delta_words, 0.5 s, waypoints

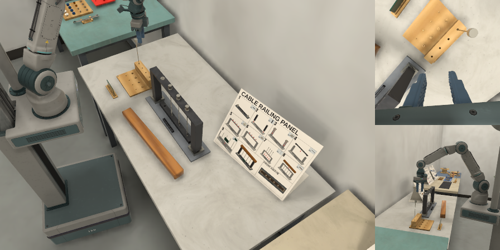R -234 923 1324, 0 100 0, 19 0 98, 35. Base. Camera 1220, 0 77 63, 100 0 0

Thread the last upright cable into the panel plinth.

R left 47 down 33 away 85 ccw 41 B500500500
